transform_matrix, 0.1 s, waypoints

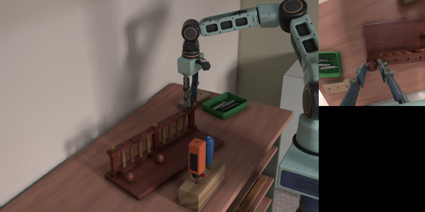R 543 -154 161, 1 0 -100, 8 100 0, 37. Base. Camera -139 1143 938, 47 -74 -48, -85 -52 -4
matrix: -0.997 0.081 0.005 0.543 0.081 0.997 -0.001 -0.154 -0.005 0.000 -1.000 0.161; gripper: 0.037
base: 0.000 0.000 0.000

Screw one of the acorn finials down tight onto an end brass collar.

matrix: -0.996 0.084 0.005 0.544 0.084 0.996 -0.001 -0.153 -0.005 0.000 -1.000 0.161; gripper: 0.025
base: 0.001 0.001 0.000
